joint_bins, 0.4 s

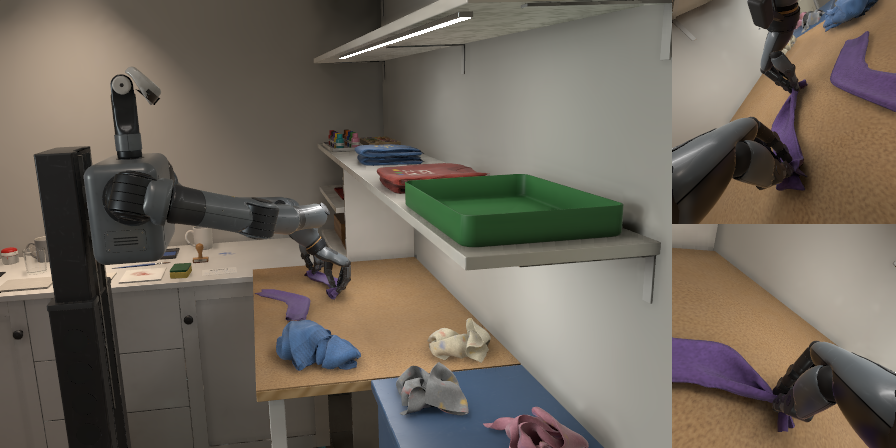R joints 76 6 -76 56 -141 71 -100, 594 152 862, 0 0 -100, 99 -11 0, 0, tips 16 35 125, 24 49 124, 6 49 126, -13 47 121. L joints 6 63 -15 104 79 -57 -30, 535 349 864, 0 1 -100, -70 72 1, 0, tips 18 -47 122, 25 -61 123, 6 -52 126, -13 -52 121. Torso joints 682. Base. Camera 350 -1631 1463, 13 97 -22, 99 -15 -4

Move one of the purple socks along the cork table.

137 95 126 101 128 131 135 0 128 128 128 128 128 128 128 128 128 128 128 128 103 140 153 122 154 127 98 0 128 128 128 128 128 128 128 128 128 128 128 128 129 128 128 128
